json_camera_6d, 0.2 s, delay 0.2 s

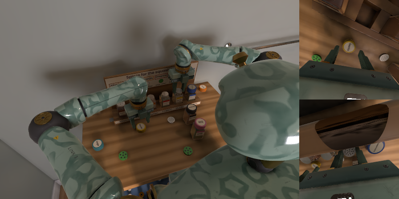R 147 -49 769, 1 71 70, 96 -21 19, 37. L -41 105 694, 2 72 69, 90 -32 31, 60. Base. Camera 609, -2 -72 -69
{"right": {"position": [0.147, -0.049, 0.769], "rotation": [-0.285, -0.671, 0.685, 0.959, -0.208, 0.195], "gripper": 0.037}, "left": {"position": [-0.041, 0.105, 0.694], "rotation": [-0.443, -0.613, 0.654, 0.896, -0.321, 0.306], "gripper": 0.060}, "base": [0.000, 0.000, 0.000]}

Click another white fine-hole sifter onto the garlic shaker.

{"right": {"position": [0.147, -0.052, 0.766], "rotation": [-0.286, -0.661, 0.694, 0.958, -0.211, 0.193], "gripper": 0.025}, "left": {"position": [-0.041, 0.105, 0.695], "rotation": [-0.443, -0.612, 0.656, 0.896, -0.320, 0.306], "gripper": 0.060}, "base": [0.000, 0.000, 0.000]}
